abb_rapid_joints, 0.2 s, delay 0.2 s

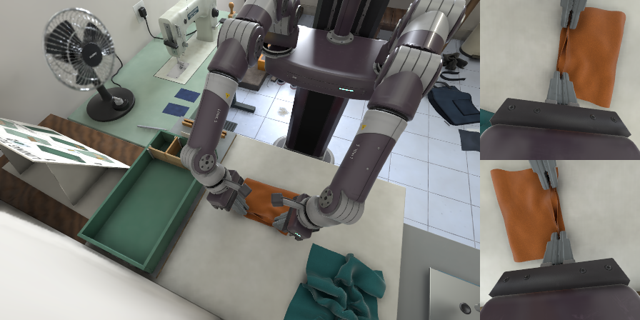R joints 1 55 31 40 -148 -58 -109, 595 -100 23, 1 44 -90, 100 -1 1, 4. L joints -9 54 32 40 -147 -52 -103, 594 11 24, 5 -43 -90, -100 1 -6, 4. Torso joints 705. Base. Camera 814 15 657, -49 -25 -84, -39 92 -4
T_ROB_R: MoveAbsJ [1.1,54.9,31.3,39.8,-148.3,-57.9,-109.1], vmax, fine, tool0;
T_ROB_R: g_MoveTo 4.5;
T_ROB_L: MoveAbsJ [-8.8,54.2,31.9,40.0,-147.4,-51.5,-102.7], vmax, fine, tool0;
T_ROB_L: g_MoveTo 4.2;
Set_torso [705.1];
Set_base [0.0,0.0,0.0];

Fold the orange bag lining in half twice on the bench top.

T_ROB_R: MoveAbsJ [1.1,60.3,26.4,36.7,-150.7,-64.0,-104.5], vmax, fine, tool0;
T_ROB_R: g_MoveTo 5.0;
T_ROB_L: MoveAbsJ [-8.6,59.4,26.9,37.0,-149.8,-58.1,-98.3], vmax, fine, tool0;
T_ROB_L: g_MoveTo 3.4;
Set_base [-0.1,0.0,0.0];
